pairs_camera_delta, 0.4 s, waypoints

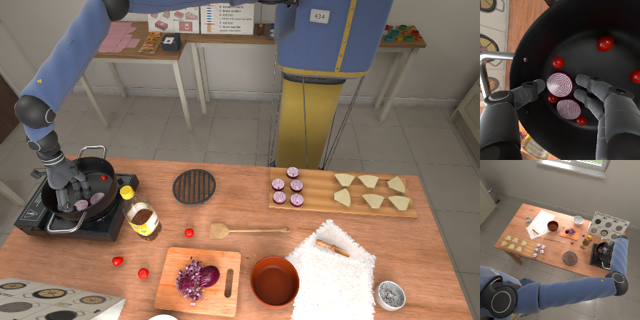R -565 148 972, 5 80 60, -10 -60 80, 55, tips 0 -39 176, 15 38 178, -15 39 178. Base. Camera 970, -3 -64 -77

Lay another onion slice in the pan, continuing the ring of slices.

position x=+9 y=-56 z=-25 rotation rx=+0.1 ry=+1.0 rz=+1.0 grip=+1 thumb thumb_x=+0 thumb_y=+0 thumb_z=+0 index index_x=+0 index_y=+0 index_z=+1 middle middle_x=+0 middle_y=-1 middle_z=+0 | base forward=+0 left=+0 turn_left=+0.0
